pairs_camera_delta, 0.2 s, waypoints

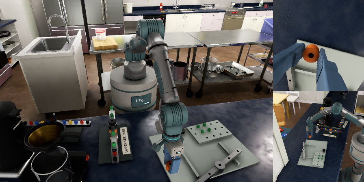R 132 292 749, 2 86 51, -28 -49 83, 33. Base. Camera 720, -1 -86 -52

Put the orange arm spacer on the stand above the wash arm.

position x=-46 y=-41 z=+2 rotation rx=+0.1 ry=+0.9 rz=+0.5 grip=-9 | base forward=+0 left=+0 turn_left=+0.0
